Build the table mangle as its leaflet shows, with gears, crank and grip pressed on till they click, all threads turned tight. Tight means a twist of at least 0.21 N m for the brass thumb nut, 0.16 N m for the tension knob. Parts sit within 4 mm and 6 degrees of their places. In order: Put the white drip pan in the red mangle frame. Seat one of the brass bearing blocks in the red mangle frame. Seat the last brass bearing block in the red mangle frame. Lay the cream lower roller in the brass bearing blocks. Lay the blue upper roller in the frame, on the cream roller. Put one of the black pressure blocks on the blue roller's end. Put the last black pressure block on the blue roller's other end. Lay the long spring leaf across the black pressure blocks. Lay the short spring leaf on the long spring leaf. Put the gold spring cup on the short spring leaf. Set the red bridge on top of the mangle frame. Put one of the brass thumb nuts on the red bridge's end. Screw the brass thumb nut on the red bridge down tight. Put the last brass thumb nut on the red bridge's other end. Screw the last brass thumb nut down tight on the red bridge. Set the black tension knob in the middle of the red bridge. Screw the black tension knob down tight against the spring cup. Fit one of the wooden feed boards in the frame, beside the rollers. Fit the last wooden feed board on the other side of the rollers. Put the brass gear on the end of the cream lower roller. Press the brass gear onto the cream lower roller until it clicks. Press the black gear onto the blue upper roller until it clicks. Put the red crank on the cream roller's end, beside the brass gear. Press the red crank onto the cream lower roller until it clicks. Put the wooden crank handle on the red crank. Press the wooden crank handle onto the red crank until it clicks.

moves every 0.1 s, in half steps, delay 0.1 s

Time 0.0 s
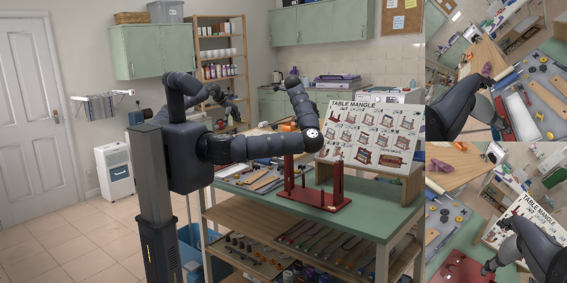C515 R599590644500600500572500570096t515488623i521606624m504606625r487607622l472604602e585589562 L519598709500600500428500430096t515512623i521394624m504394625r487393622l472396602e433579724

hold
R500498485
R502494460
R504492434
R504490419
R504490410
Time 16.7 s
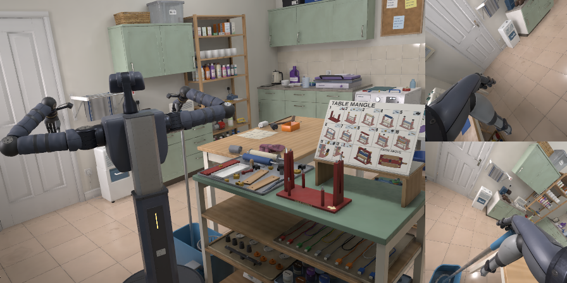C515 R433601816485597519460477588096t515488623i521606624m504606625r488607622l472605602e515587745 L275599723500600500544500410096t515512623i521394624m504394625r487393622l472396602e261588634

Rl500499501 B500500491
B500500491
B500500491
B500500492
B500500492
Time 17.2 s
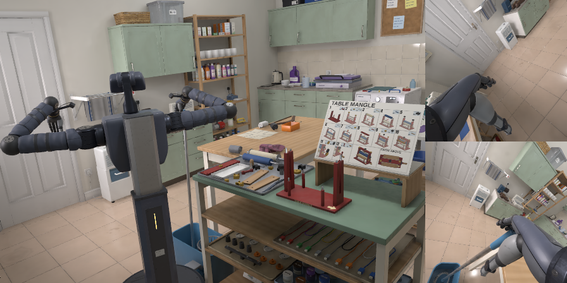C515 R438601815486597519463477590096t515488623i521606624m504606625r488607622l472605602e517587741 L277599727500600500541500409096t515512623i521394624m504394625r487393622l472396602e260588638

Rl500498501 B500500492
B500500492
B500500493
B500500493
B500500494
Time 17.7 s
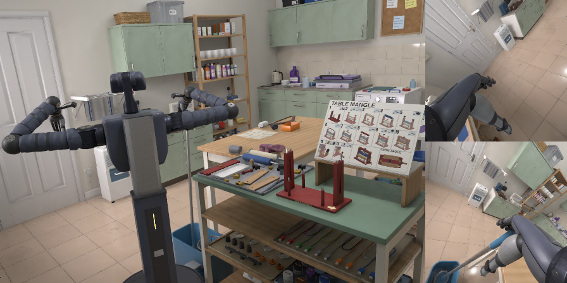C515 R442601813486597520465476591096t515488623i521606624m504606625r488607622l472605602e519587738 L279599731500600500538500407096t515512623i521394624m504394625r487393622l472396602e259588642

B500500494
Rl499498501 B500500495
B500500495
B500500496
B500500496
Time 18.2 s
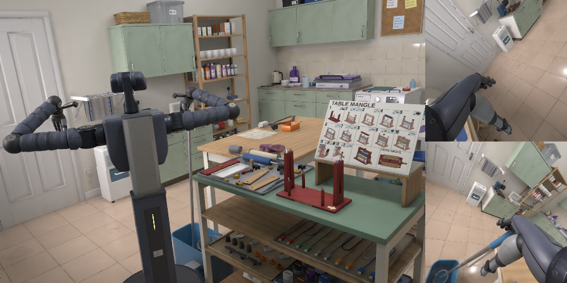C515 R445601812487597520467476591096t515488623i521606624m504606625r488607622l472604602e521587735 L280599733500600500536500407096t515512623i521394624m504394625r487393622l472396602e259588645

B500500497
B500500497
hold
Rl500498501 B500500498
Rl500497501
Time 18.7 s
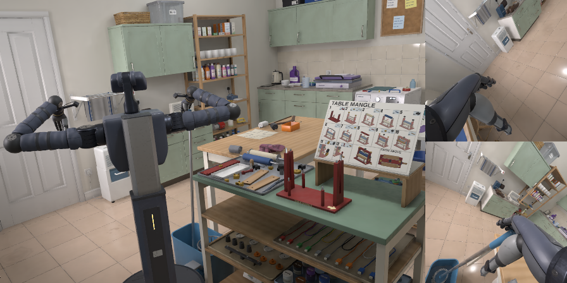C515 R447601812487597520468476592096t515488623i521606624m504606625r488607622l471604602e522587734 L281599734500600500535500406096t515512623i521394624m504394625r487393622l472396602e258588647

Rl501497502 B500500499
B500500495
Rl501496502 B500500486
Rl501492504 B500500477
R504502502 B500500468
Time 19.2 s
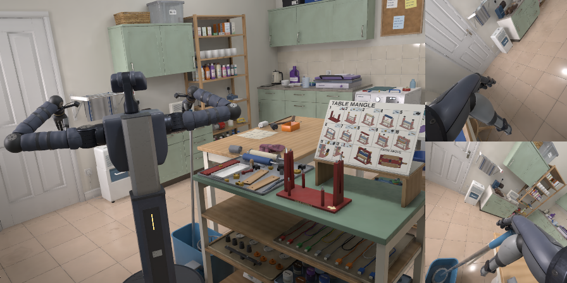C515 R450600811487597521470476592096t515488623i521606624m504606625r488607622l473603603e523587731 L282599737500600500533500406096t515512623i521394624m504394625r487393622l472396602e258588650

B500500460
R503504499 B500500452
R503504499 L503500503 B500500446
Rl499499500 B500500439
Rl499503498 B500500434
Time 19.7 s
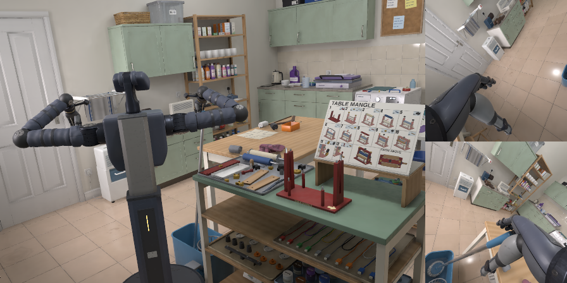C515 R472601801491597522485477596096t515488623i521606624m504606625r488607622l474597606e531587710 L295599754500600500518500402096t515512623i521394624m504394625r487393622l472396602e257588672

Rl499506497 B500500429
R501498498500502500500l499507497 B500500425
Rl499505498 L501500498500502500500 B500500421
B500500419
B500500417
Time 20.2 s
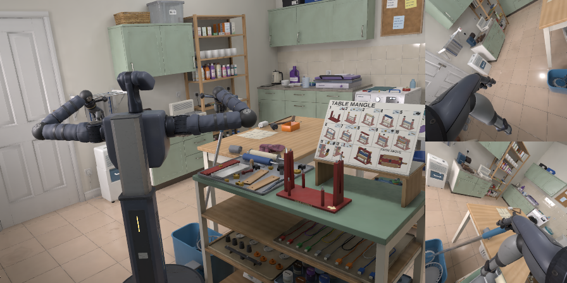C515 R505601776497597524512477597096t515488623i521606624m504606625r488607622l472604602e538587673 L322599779500600500490500400096t515512623i521394624m504394625r487393622l472396602e263588710

L500498500 B500500417
B500500418
B500500419
R500500500 L500500500 B500500422
B500500425
